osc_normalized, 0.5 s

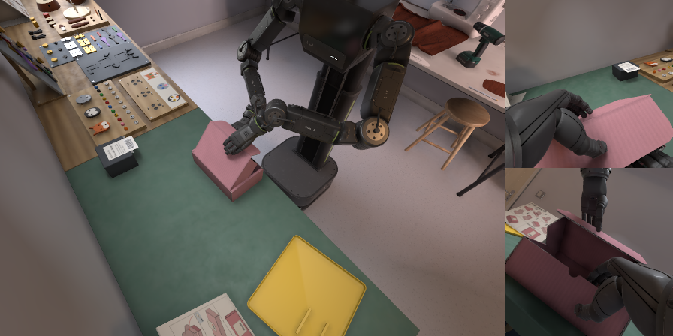R 522 -37 841, 61 27 -75, 76 8 64, 35, tips 13 16 104, 17 63 106, 3 64 105, -10 63 102, -23 66 92. L 585 14 959, -2 -50 -87, -100 0 2, 50, tips 14 -7 105, 18 -69 105, 3 -70 105, -10 -82 103, -23 -70 92. Base. Camera 935 465 1629, -40 -40 -83, -74 67 4

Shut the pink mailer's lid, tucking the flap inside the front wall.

[0.000, 0.000, 0.000, 0.000, 0.000, 0.000, 0.13, 0.000, 0.000, 0.000, 0.000, 0.000, 0.000, 0.000, 0.000, 0.000, 0.000, 0.000, 0.000, 0.000, 0.000, 0.000, 0.021, 0.000, -0.048, -0.009, -0.535, 0.001, 0.06, 0.000, -0.047, -0.005, 0.000, 0.030, -0.007, 0.000, 0.020, -0.002, 0.000, 0.000, 0.000, 0.001, -0.004, 0.001, 0.000, 0.000, 0.000]
